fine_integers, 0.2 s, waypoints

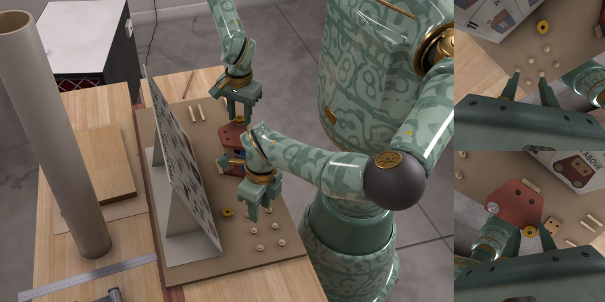R 355 -112 149, 0 0 -100, 65 -76 -1, 36. L 412 174 114, 0 0 -100, -82 -57 0, 40. Base. Camera 679 791 959, -21 -68 -70, -94 33 -3
35466,-11213,14950,-29446,-10789,31,3623,41224,17449,11388,-27827,14459,1,4007,0,0,0

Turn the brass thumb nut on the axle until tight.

35513,-11210,15009,-29445,-10788,38,23,41222,17427,11391,-27827,14461,2,4007,-4,5,1
